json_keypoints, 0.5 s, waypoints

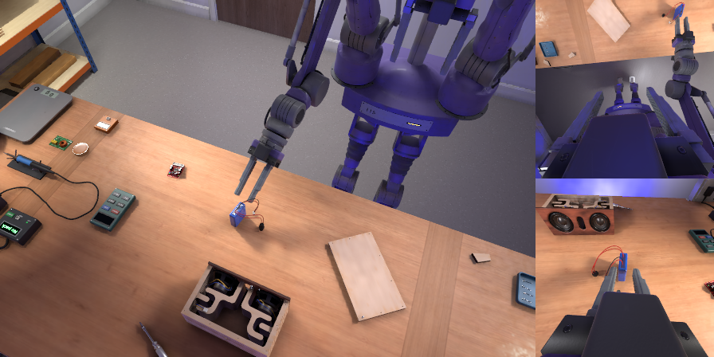R 595 -296 920, 81 -15 -56, -18 -98 0, 29. L 413 -8 1295, 0 0 -100, 0 -100 0, 80. Camera 1045 -37 1734, -52 -23 -82, -40 92 0
{"right": {"points": [497.1, -277.8, 987.4, 599.4, -271.3, 920.2, 590.5, -319.7, 920.0]}, "left": {"points": [413.0, -8.1, 1414.6, 413.0, -58.4, 1294.8, 413.1, 41.6, 1294.5]}}

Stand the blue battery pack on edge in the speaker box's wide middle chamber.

{"right": {"points": [546.0, -283.4, 978.7, 648.3, -278.2, 912.2, 640.0, -323.5, 911.8]}, "left": {"points": [413.6, -8.2, 1414.5, 413.4, -58.5, 1294.6, 413.6, 41.5, 1294.4]}}
